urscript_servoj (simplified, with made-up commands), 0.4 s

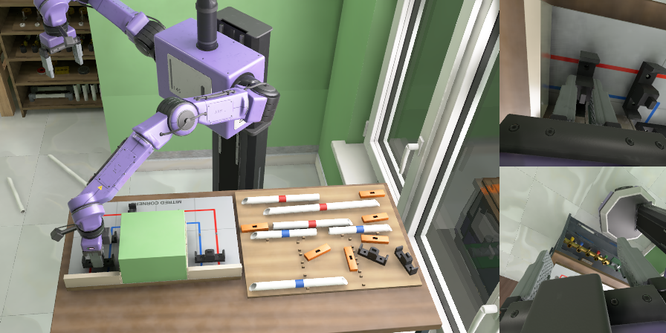R joints 155 66 57 115 74 133 -93, 384 -289 332, 0 0 -100, -100 0 0, 94. L joints 110 -13 -14 48 41 -76 158, 659 183 54, 0 0 -100, -66 -75 0, 21. Torso joints 700. Base. Camera 1127 1106 1349, -55 -47 -69, -67 74 4
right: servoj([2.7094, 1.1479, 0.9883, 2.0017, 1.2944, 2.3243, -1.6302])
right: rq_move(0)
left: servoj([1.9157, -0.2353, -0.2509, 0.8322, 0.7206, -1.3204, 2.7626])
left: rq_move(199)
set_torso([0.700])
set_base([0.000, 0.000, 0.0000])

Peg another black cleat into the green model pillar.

right: servoj([2.7073, 1.1461, 0.9883, 1.9995, 1.2952, 2.3226, -1.6302])
left: servoj([1.8898, -0.2336, -0.2537, 0.8201, 0.7155, -1.3028, 2.7580])
left: rq_move(255)
set_base([0.000, 0.000, 0.0001])
